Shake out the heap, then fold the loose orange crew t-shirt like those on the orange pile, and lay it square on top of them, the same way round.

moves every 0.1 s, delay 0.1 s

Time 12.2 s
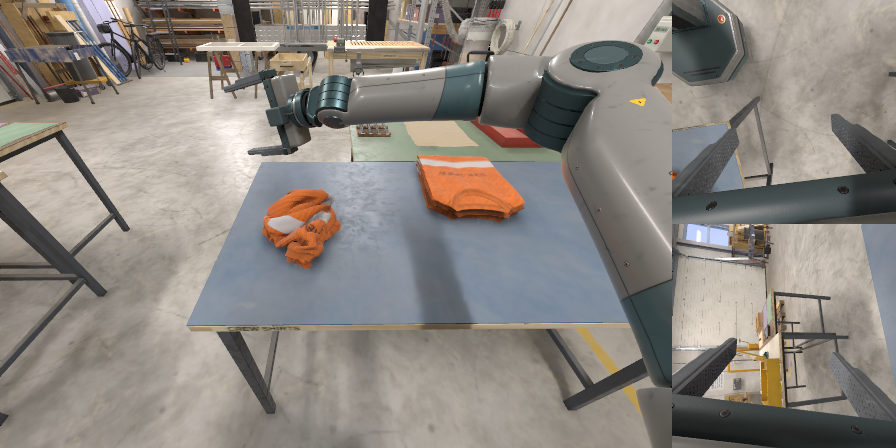C540 R445555403420535549522592469128e575519332 L372556302500600500400500501128e347502221 E500540

R520540499472522490500e486501502
R522537493474520489500e486501502
R522535486475519488500e486502502
R524534480476518488500e487500501
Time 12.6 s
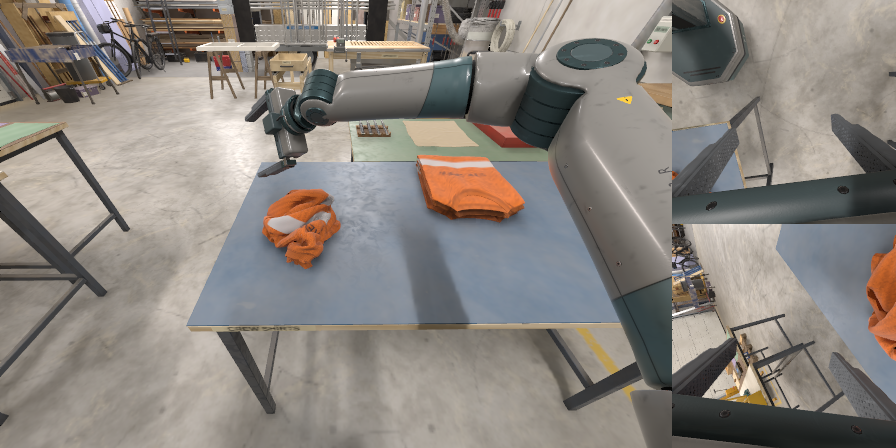C540 R452570402439561551520573435128e571520333 L372556302500600500400500501128e347502221 E500540

R524531475477516488500e487502502
R525528471478515488500e488502502
R524524468479513487500e488504502
R524520466480512487500e488502501
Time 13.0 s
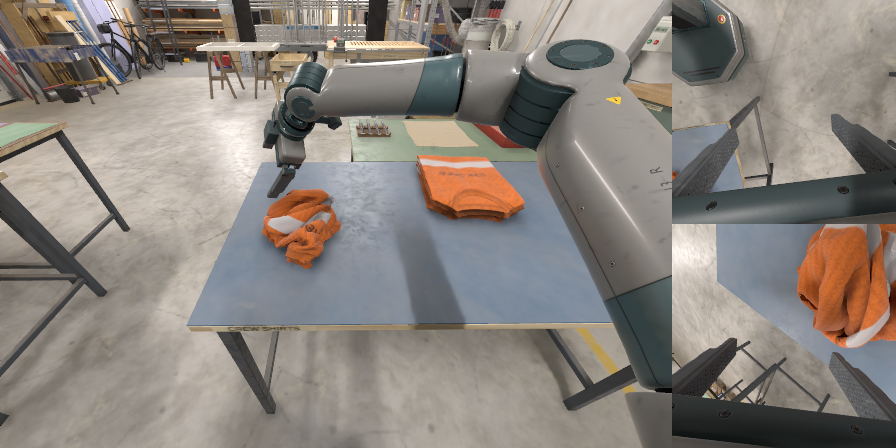C540 R460581392459582540514550414128e567520333 L372556302500600500400500501128e347502221 E500540

R524516464481511487500e488502501
R523513464482510488500e489502501
R522510465484508488500e490502501
R521507466485507489500e491502501
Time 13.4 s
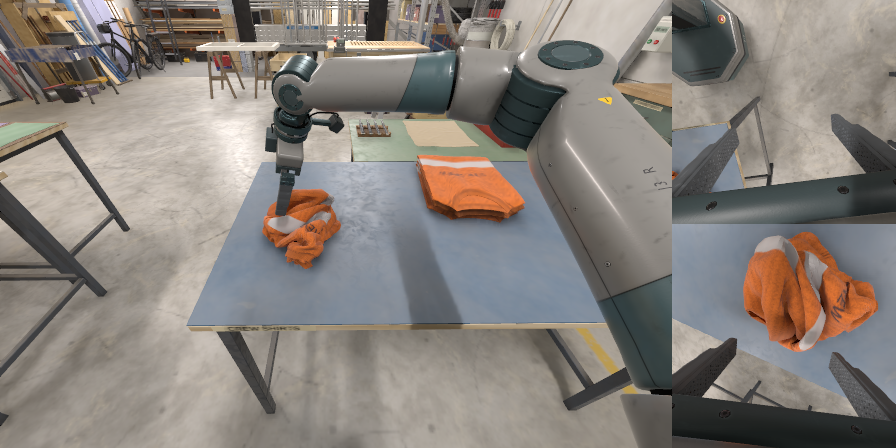C540 R468586380476594525508527404128e565520334 L372556302500600500400500501128e347502221 E500540

R520504468487506489500e491502501
R518502470488505490500e490502501
R516500473489504490500e491503501
R515498476490504491500e491503501
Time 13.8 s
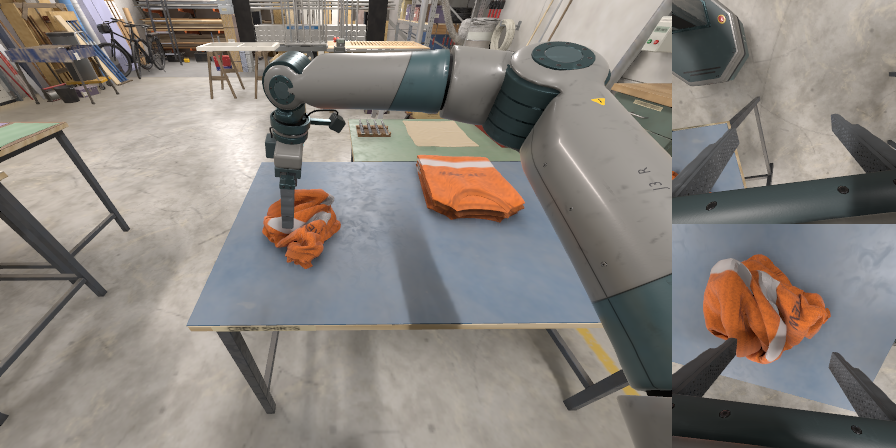C540 R475587369489599511504511401128e563520334 L372556302500600500400500501128e347502221 E500540

R514498479492503492500e493503501
R512498482493502494500
R509498486495501495500
R507498489496501496500
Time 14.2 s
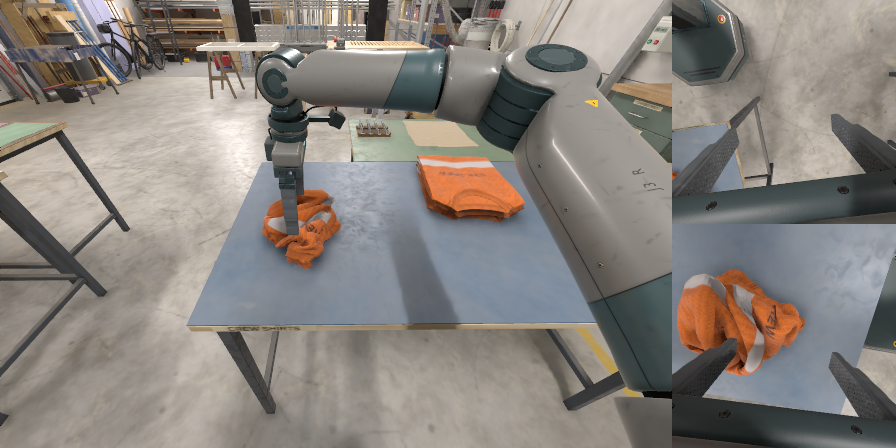C540 R479587363498600502501502400128e561521334 L372556302500600500400500501128e347502221 E500540

R505498492
hold
hold
hold
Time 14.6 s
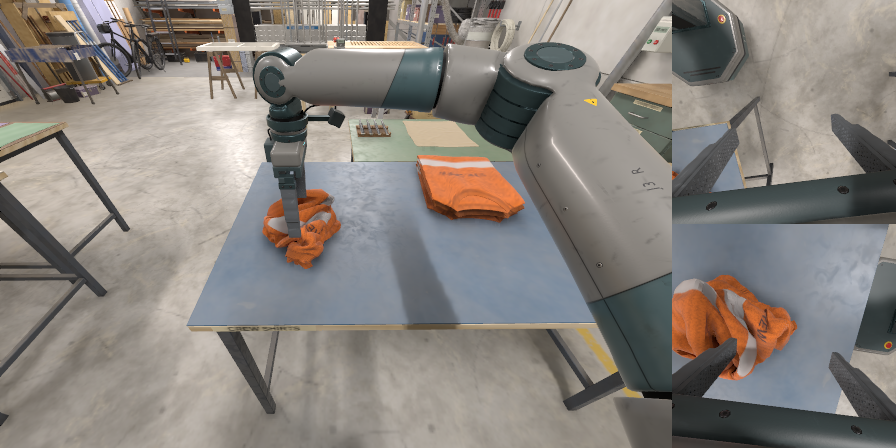C540 R480587361500600500501500400128e561520334 L372556302500600500400500501128e347502221 E500540

hold
hold
R502498499
R502498498
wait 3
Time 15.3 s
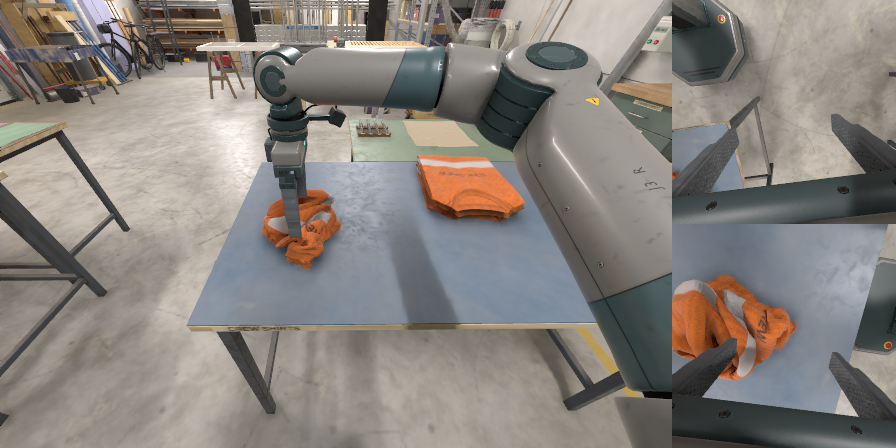C540 R480587361500600500501500400128e561520334 L372556302500600500400500501128e347502221 E500540

R500514497500500500477
R499529496500500500460
R499541494500500500460
R499543494500500500465
R499543493
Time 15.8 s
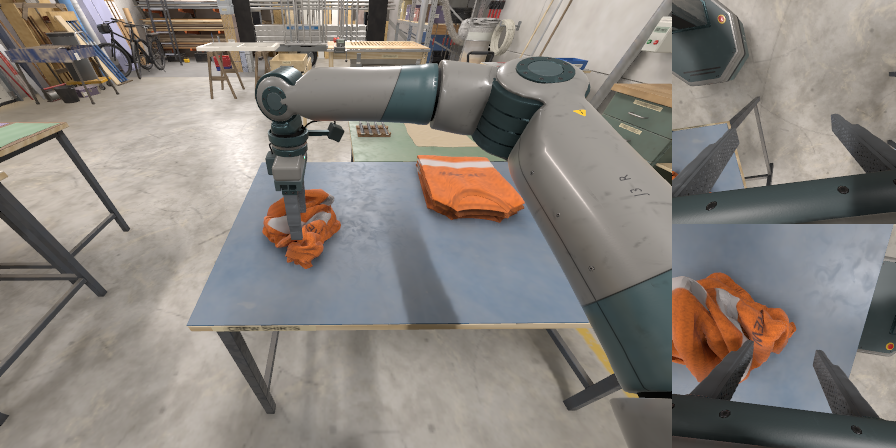C540 R479597359500600500501500400069e561527336 L372556302500600500400500501128e347502221 E500540

R499541494
R499535495e497520504
R500529498e497516503
R500524499e498513502
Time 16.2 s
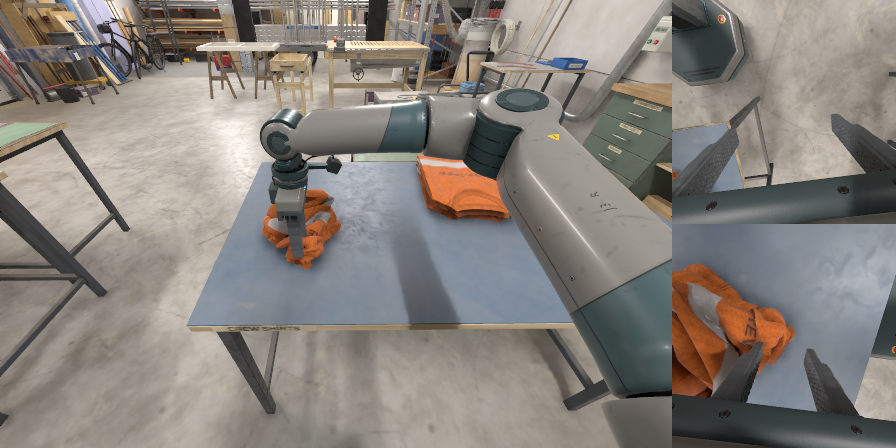C540 R479611358501600500501500400057e561534337 L372556302500600500400500501128e347502221 E500540

R501523499
R501523499
R501521499
R501514499
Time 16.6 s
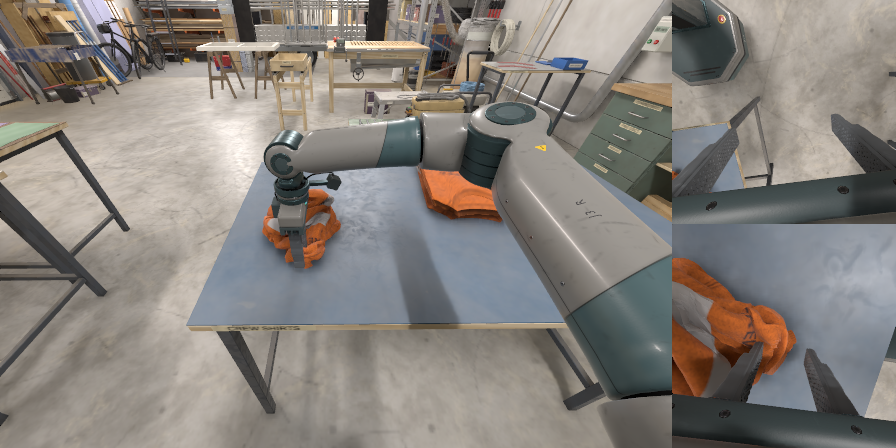C540 R479619358500600500501500400057e560539338 L372555302500600500400500501128e347502221 E500540

R501508498
hold
hold
hold
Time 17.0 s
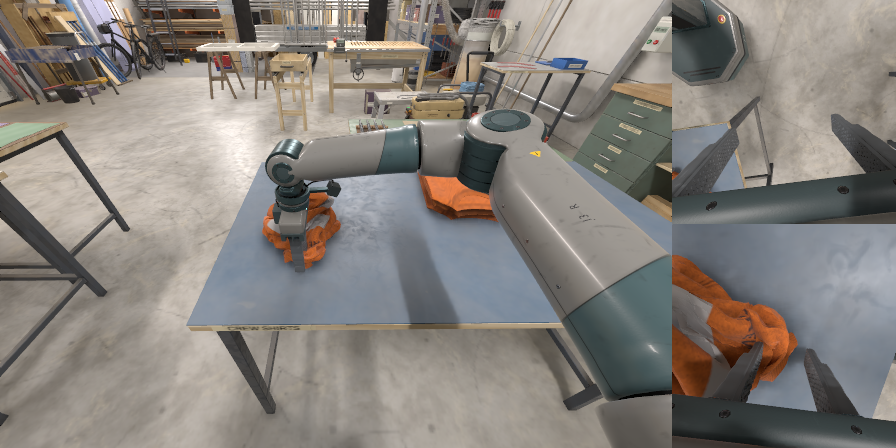C540 R479621358500600501501501400057e560540339 L372556302500600500400500501128e347502222 E500540

hold
R501503499498500500491
hold
R501503498
R501503497499500500500
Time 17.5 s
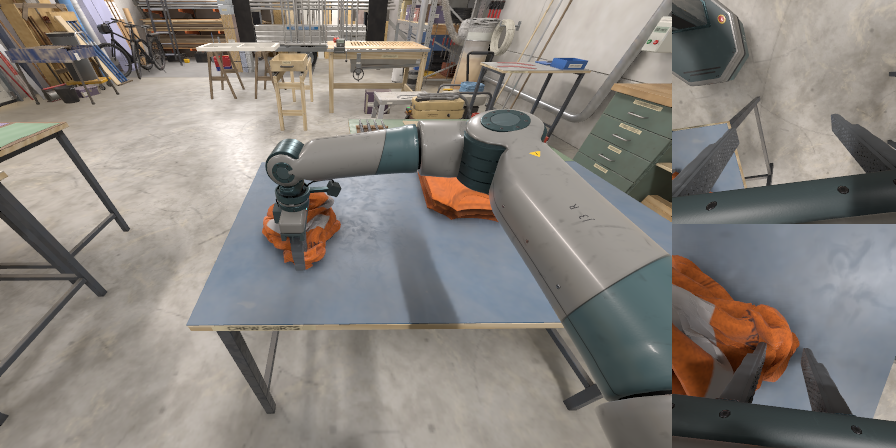C540 R478621359500600501500501400048e560540338 L372556302500600500400500501128e347502222 E500540

R501503497499500500490
hold
hold
hold
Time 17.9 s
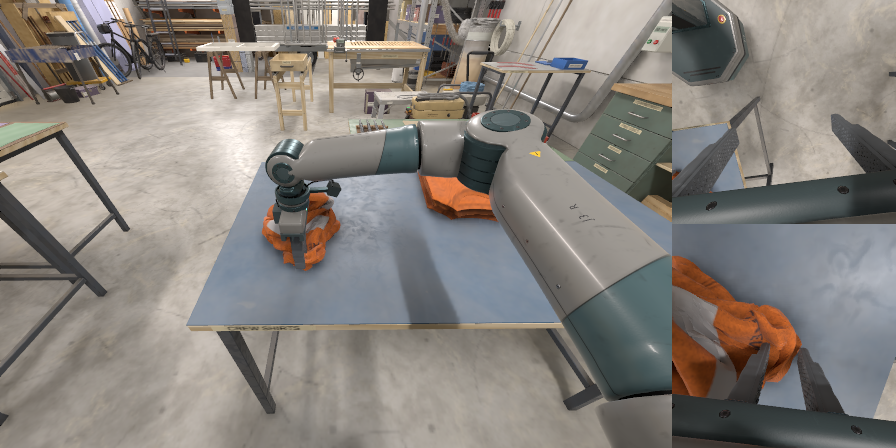C540 R478621358500600501500501400039e560540338 L372555302500600500400500501128e347502221 E500540

R502503498499500500490
hold
hold
hold
R501502497498500500490
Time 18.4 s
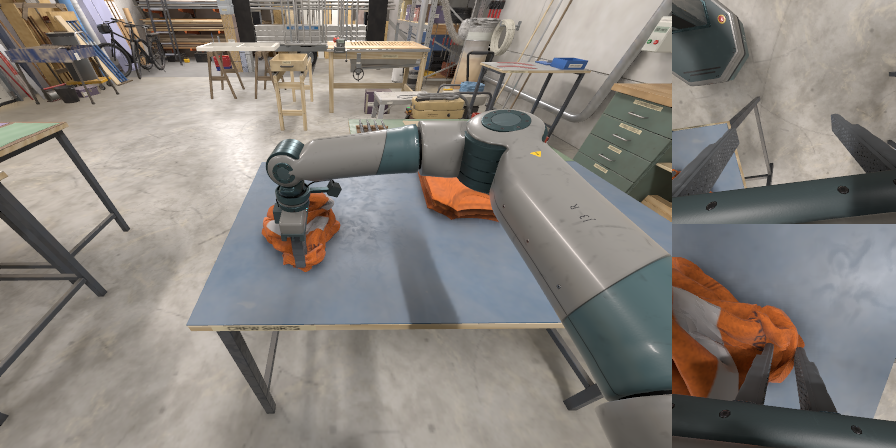C540 R479621358500600501500501400029e561540338 L372555302500600500400500501128e347502221 E500540

hold
hold
R501503498
R501503498499500500490
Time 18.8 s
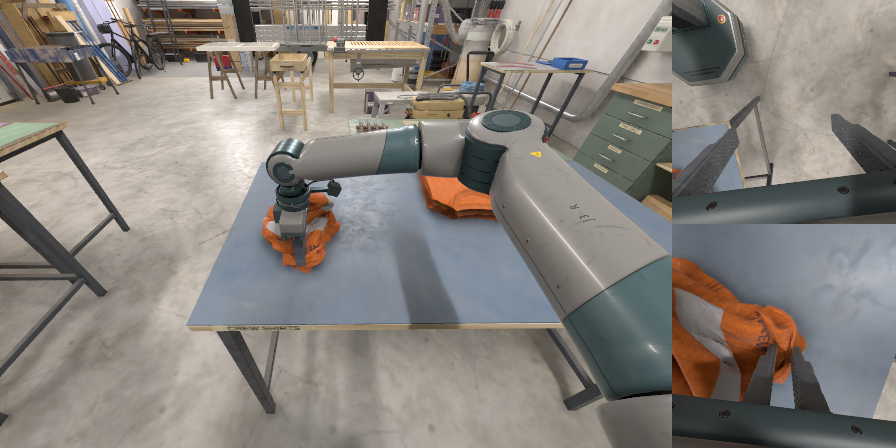C540 R479621358500600501500501400020e561540338 L372555302500600500400500501128e347502221 E500540

hold
hold
hold
R501503498499500500494
R501503498499500500494
